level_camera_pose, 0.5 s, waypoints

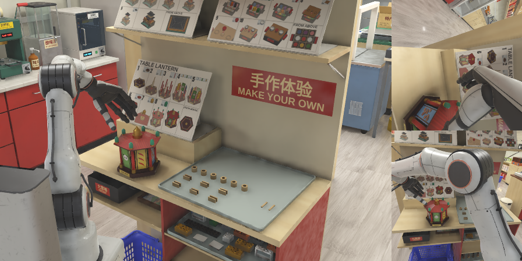R -315 653 1613, 55 79 -26, 22 17 96, 136, tips 21 -16 175, 30 147 178, 5 150 178, -17 150 173, -40 147 146. Base. Camera 831, 0 39 92, 100 0 0
R421663653555579474522517596136t500500500i500500500m500500500r500500500l500500500 B500500500

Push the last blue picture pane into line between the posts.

R421676659560579487536488593136i500502500l500499501
